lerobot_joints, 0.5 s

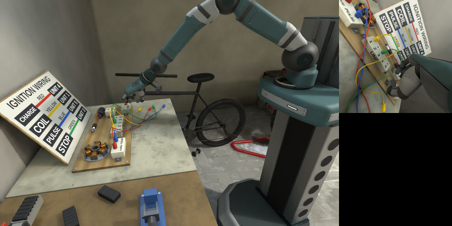R joints 28 48 89 -4 -30, 663 -329 930, 5 -37 -93, 99 -8 8, 11, tips 18 29 107, 17 65 108, 7 44 74. Torso joints 672. Base. Camera 727 556 1327, -24 -85 -47, -96 29 -5
{"j1.pos": 28.3, "j2.pos": 47.9, "j3.pos": 89.5, "j4.pos": -3.5, "j5.pos": -30.2, "grip.pos": 11, "thumb_x.pos": 17.7, "thumb_y.pos": 29.0, "thumb_z.pos": 106.6, "index_x.pos": 17.4, "index_y.pos": 65.5, "index_z.pos": 107.9, "middle_x.pos": 6.6, "middle_y.pos": 43.9, "middle_z.pos": 74.5, "t1.pos": 672.3, "forward.pos": 0.0, "left.pos": 0.0, "turn_left.pos": 0.0}

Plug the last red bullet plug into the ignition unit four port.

{"j1.pos": 37.2, "j2.pos": 51.6, "j3.pos": 86.2, "j4.pos": 2.7, "j5.pos": -18.4, "grip.pos": 11, "thumb_x.pos": 17.7, "thumb_y.pos": 28.3, "thumb_z.pos": 106.4, "index_x.pos": 17.2, "index_y.pos": 65.5, "index_z.pos": 107.9, "middle_x.pos": 6.6, "middle_y.pos": 43.8, "middle_z.pos": 74.1, "t1.pos": 672.3, "forward.pos": -0.1, "left.pos": 0.0, "turn_left.pos": 0.0}
